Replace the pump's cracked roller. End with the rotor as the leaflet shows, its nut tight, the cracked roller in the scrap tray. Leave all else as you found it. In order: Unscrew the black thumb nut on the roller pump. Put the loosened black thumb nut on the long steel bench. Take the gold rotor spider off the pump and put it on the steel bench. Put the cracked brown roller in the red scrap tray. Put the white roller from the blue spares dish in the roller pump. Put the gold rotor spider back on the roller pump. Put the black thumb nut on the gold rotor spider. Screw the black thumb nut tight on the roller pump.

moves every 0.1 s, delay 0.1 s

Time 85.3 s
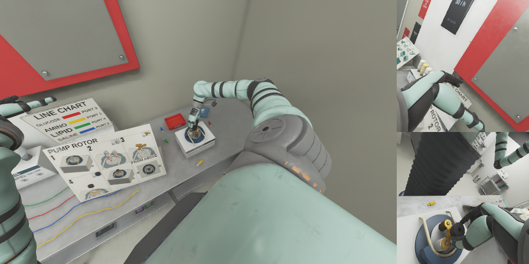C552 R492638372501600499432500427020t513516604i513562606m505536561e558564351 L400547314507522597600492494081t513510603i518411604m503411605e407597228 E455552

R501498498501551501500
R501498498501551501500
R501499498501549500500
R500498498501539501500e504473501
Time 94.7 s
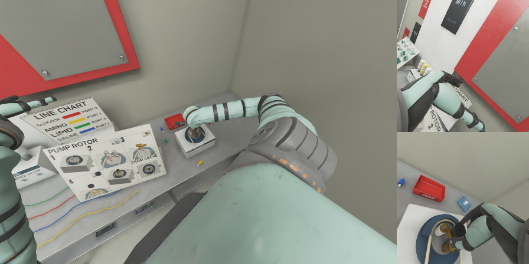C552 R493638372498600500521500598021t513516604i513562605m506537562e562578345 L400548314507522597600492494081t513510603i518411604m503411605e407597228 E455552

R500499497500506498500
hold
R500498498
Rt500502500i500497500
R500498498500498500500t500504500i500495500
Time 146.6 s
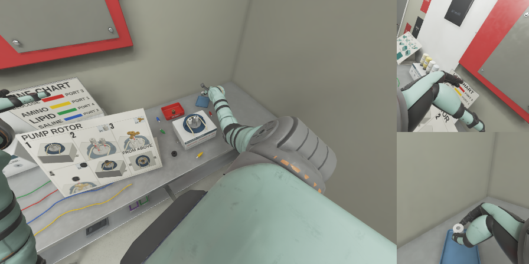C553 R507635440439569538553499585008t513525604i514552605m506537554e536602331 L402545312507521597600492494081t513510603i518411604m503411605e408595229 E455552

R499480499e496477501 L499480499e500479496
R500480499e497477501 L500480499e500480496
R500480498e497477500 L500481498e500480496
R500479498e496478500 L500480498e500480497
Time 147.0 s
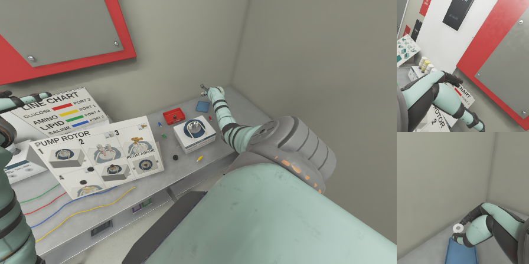C552 R506636442439569538553500585008t513525604i514552605m506537554e533601332 L400545313507521597600492494081t513510603i518411604m503411605e407595229 E455552

R500479498e496478501 L500480498e500480498
R500483498e497478501 L500484498e500482495
R500489498e497482501 L499490498e500487494
hold
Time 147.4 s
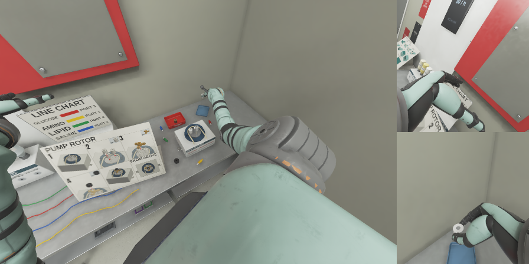C552 R505638442439569538553500585008t513525604i514552605m506537554e531601332 L400547314507521597600492494081t513510603i518411604m503411605e407596228 E455552

hold
hold
hold
Rt502511497i501489496m500501499
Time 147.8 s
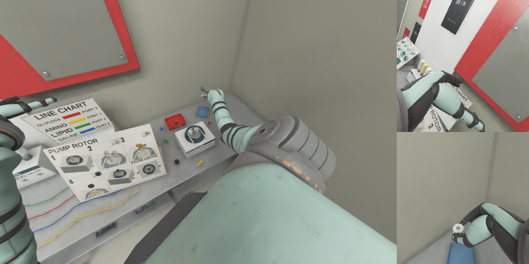C552 R506639442439569538553500585008t513525604i514552605m506537554e531602332 L400548314507522597600492494081t513510603i518411604m503411605e407597228 E455552

R500495495
R499490488
R497484480 L500498498
R496480473500501500500
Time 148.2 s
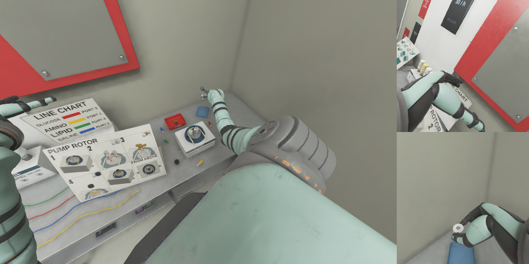C552 R505636439439570538553500585008t514524604i513552605m506538553e531606327 L400548314507522597600492494081t513510603i518411604m503411605e407597228 E455552

R495477466
R494476459
R494479455500501501500e501519466
R494482453e514517467
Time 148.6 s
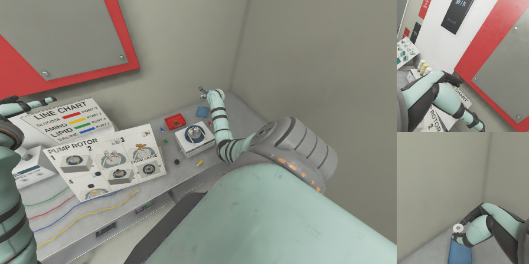C552 R504627423440570539554499584008t514524604i513552605m506538553e529615313 L400548314507522597600492494081t513510603i518411604m503411605e407597228 E455552

R493487452e522515469
R492493451500500500500e527512469
R492499451e529510469
R492504451499500501500e531506469
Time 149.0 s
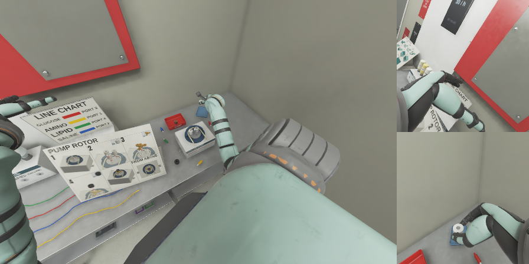C552 R501623403441569541556499583008t514524604i513552605m506538553e540621298 L400547314507522597600492494081t513510603i518411604m503411605e407597228 E455552

R492509451499500501500e533503470
R493512452e533500471
R493514453500500500500e532498474
R493514456e528497478
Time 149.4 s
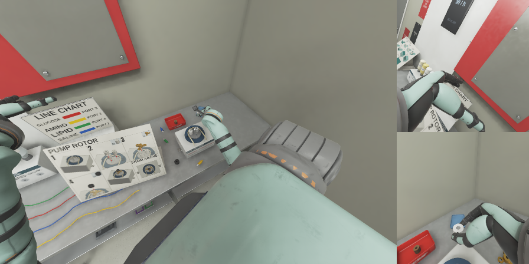C552 R498628382441569541557499582008t514524604i513552605m506538553e554622285 L399548314507522597600492494081t513510603i518411604m503411605e407597228 E455552

R495514463499500501500e524496483
R496515473e520495490
R497515483e515495495
R499513491e508497497
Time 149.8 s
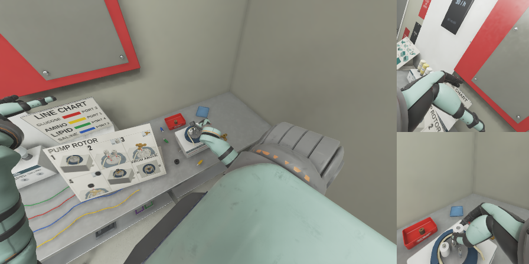C552 R496634368441569542557500582008t514524604i513552605m506538553e562620280 L399547314507521597600492494081t513510603i518411604m503411605e407597229 E455552

R500510496e503499498
R500505498t500512497e501500499
hold
R501499499
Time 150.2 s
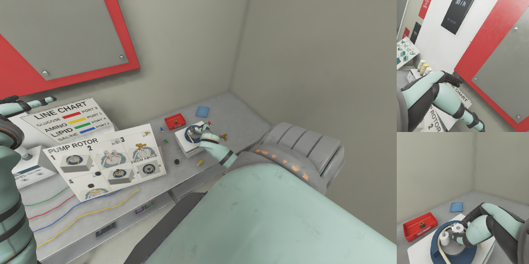C552 R496639367441569541557500582008t514524604i513552605m506538553e563620279 L399547314507522597600492494081t513510603i518411604m503411605e407597228 E455552

hold
hold
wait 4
R500499499
R500500499
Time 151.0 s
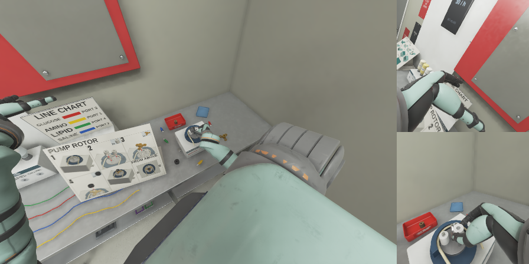C552 R496639367441569541557500582008t513524604i513552605m506538553e563620279 L399547314507522597600492494081t513510603i518411604m503411605e407597229 E455552

R500501498
R500501498
R500502499
R500503499
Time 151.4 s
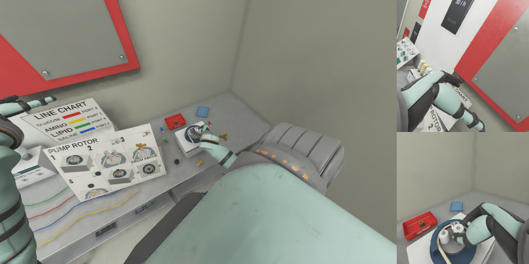C552 R496640367441569541557500582008t513524604i513552605m506538553e563620279 L399547314507522597600492494081t513510603i518411604m503411605e407597229 E455552

R500503499
R500503499
R500503499
R500503499
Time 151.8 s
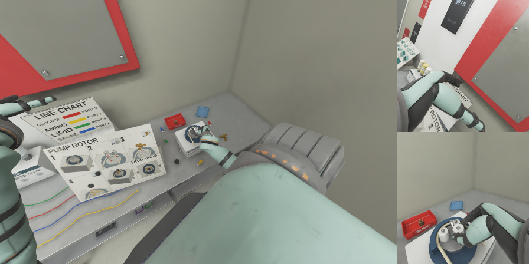C552 R496642367441569541557500582008t513525604i513553605m506538553e563620279 L399547314507522597600492494081t513510603i518411604m503411605e407597228 E455552

R501503498
R501503498
R500503499
R500503499
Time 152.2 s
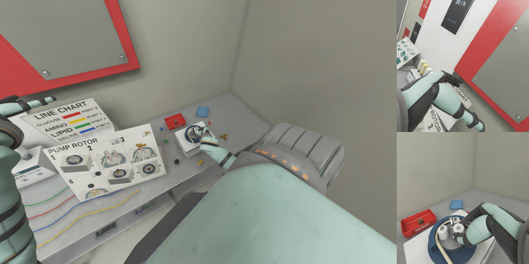C552 R496645367441569541557500582008t513525604i513553605m506538553e563620279 L399547314507522597600492494081t513510603i518411604m503411605e407597228 E455552

R500503499
R500503498e502499502
R500503498
R501503499
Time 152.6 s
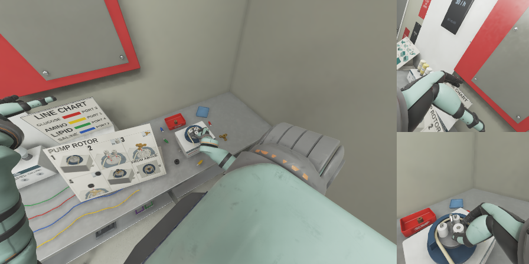C552 R496647366441569541557500582008t513525604i513553605m506538553e563620279 L399547314507522597600492494081t513510603i518411604m503411605e407597228 E455552

R501503499
R500502499
R500501499
hold
